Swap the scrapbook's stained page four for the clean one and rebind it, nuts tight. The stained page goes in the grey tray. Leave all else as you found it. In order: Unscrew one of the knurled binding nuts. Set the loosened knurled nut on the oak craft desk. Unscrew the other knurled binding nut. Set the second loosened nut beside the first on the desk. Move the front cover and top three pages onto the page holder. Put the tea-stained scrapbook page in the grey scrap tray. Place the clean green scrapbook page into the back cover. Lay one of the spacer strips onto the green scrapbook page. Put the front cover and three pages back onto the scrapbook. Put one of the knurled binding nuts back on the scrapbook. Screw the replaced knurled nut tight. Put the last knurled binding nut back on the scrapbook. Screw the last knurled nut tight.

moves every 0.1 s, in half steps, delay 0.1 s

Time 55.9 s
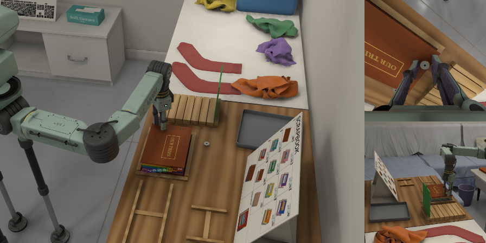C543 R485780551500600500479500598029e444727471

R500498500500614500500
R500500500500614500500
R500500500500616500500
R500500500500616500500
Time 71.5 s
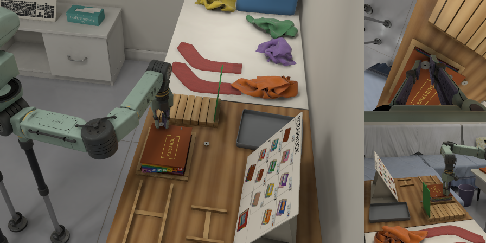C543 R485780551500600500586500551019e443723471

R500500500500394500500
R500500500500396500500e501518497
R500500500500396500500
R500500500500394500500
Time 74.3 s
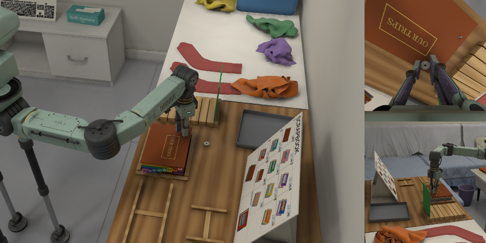C543 R511777536499600500473499596019e445725475

R584516450499568498500
R572532457498566496500
R549554469498566496500
R526566481499564498500
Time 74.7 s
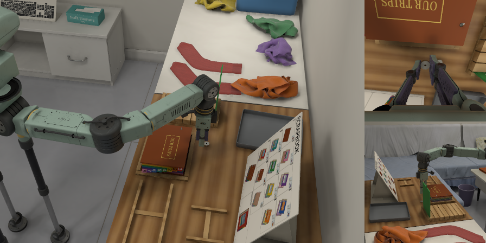C543 R526783527499600500522500598019e448728482

R510558490499556498500
R506540494499544498500
R502528499500524500500
R500522500500508500513
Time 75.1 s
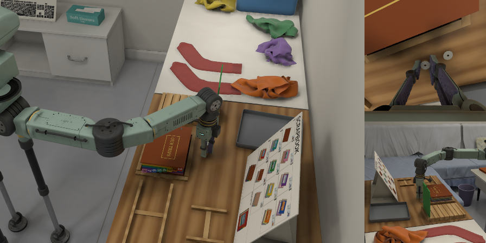C543 R527792525500600500551500586019e448732482

hold
R500504500
hold
hold
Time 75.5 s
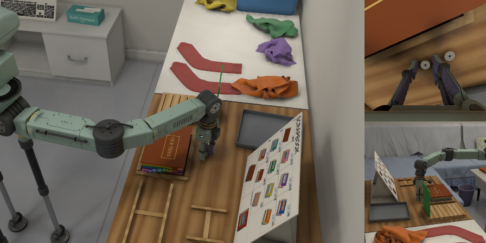C543 R527794525500600500552500586032e448733482

hold
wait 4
Re500452504
Re500432509
Re496440509
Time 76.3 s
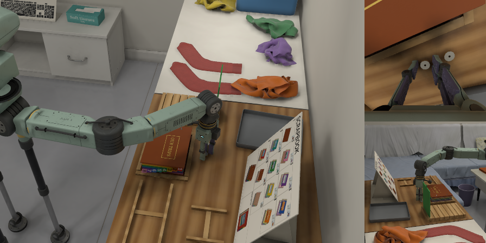C543 R527794525500600499552501586032e448725483

Re499452514
Re498452517
R500500500e498454522
Re495458521
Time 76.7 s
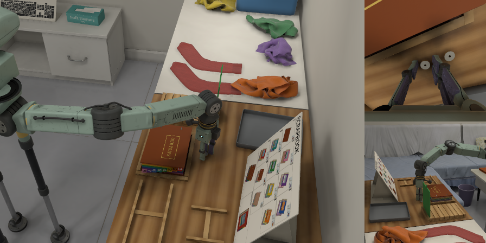C543 R527794526500600500552500586032e448716486

hold
hold
R500496500
R499480498
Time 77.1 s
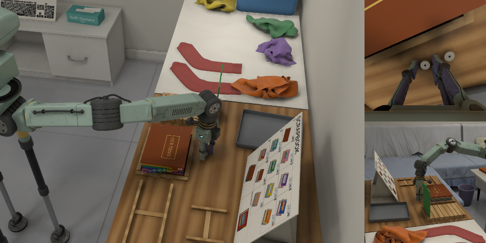C543 R527794526500600500552500586032e447713488

R499464494504504498500
R494460480509522495500
R489464463516544491500
R484468445524566489500e453466405
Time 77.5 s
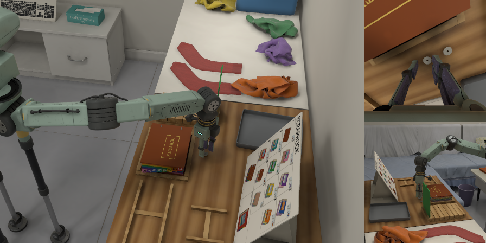C543 R526787522504600505564494576032e443707480

R479472436531580490500e439478387
R478476430536586492500e430490383
R478478430541584496500
R477480433546582500500
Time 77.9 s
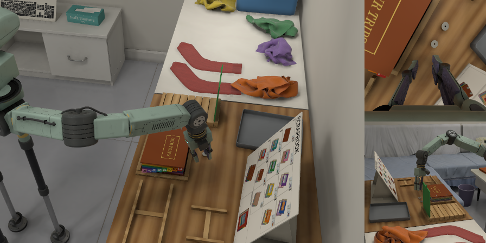C543 R521781507519595523594476522032e429703457

R474486435549580503500e419516405
R473490437554580507500e414528408
R471492445556576511500
R469494455559572516500
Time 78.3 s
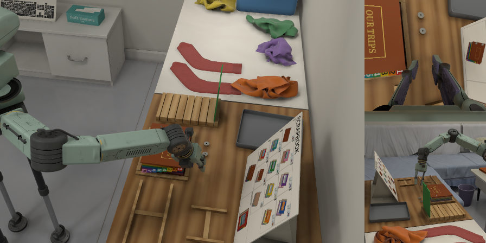C543 R516778495535584542590484459032e412706439

R467496459562568519500
R464500467566564521500
R462506475568560525500
R460510485570556528500
